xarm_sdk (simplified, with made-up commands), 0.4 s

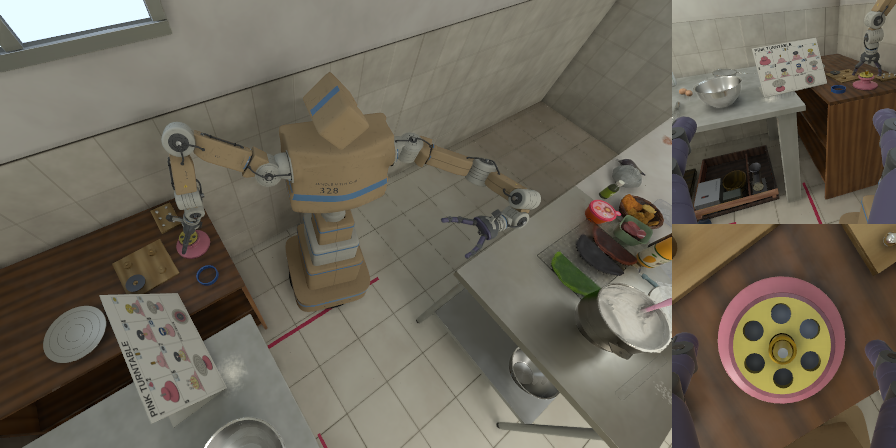R 41 -650 78, -11 -37 -92, -96 27 0, 126, tips 0 -72 147, 0 70 148. L 435 292 368, 8 -99 -7, -100 -7 -5, 126, tips 0 75 146, 0 -74 147. Base. Camera 786 -300 1235, -48 20 -85, 27 96 7
right.set_servo_cartesian([41.3, -650.5, 77.9, 179.8, -22.7, -105.4])
right.set_gripper_position(846)
right.move_thumb(0.0, -72.3, 146.8)
right.move_index(0.0, 69.8, 147.6)
left.set_servo_cartesian([435.2, 291.8, 368.2, -146.0, -85.2, -119.8])
left.set_gripper_position(850)
left.move_thumb(0.0, 74.5, 146.0)
left.move_index(0.0, -74.1, 146.5)
base.move(0.0, 0.0, 0.0)

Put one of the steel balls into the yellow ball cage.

right.set_servo_cartesian([41.4, -650.9, 81.8, 179.8, -22.8, -105.4])
right.set_gripper_position(786)
right.move_thumb(0.0, -61.8, 146.3)
right.move_index(0.0, 62.6, 146.9)
base.move(0.1, 0.2, 0.0)
